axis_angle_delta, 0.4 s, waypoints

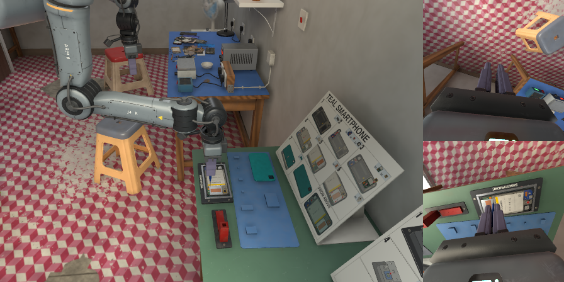R 212 -505 86, 0 0 -100, 76 65 0, 7. L 455 70 191, -1 0 -100, 62 79 -1, 15. Base. Camera -405 -906 721, 68 44 -58, 56 -83 3

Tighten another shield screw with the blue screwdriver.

right position: 0.0 0.0 0.4; rotation: -0.01 0.00 1.00 9.0; gripper: 0.0
left position: 0.0 0.0 0.0; rotation: 0.02 0.72 -0.70 0.2
base: 0.0 0.0 0.0
